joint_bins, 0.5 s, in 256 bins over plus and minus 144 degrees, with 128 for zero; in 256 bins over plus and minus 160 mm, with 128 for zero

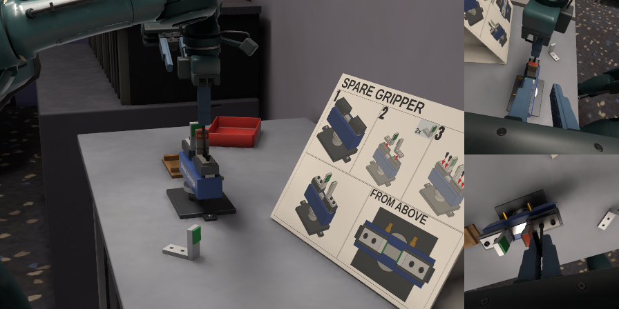R joints 103 7 -104 85 -76 79 -98, 452 33 189, 1 0 -100, -13 -99 0, 5. L joints 105 67 -108 105 -35 57 -71, 435 174 264, 0 -81 -58, -100 1 -1, 26. Torso joints 406. Base. Camera 144 -1206 541, 27 91 -31, 96 -28 0

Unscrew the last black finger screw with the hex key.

126 128 131 128 125 130 78 0 128 128 128 128 128 128 128 60 128 128 128 128
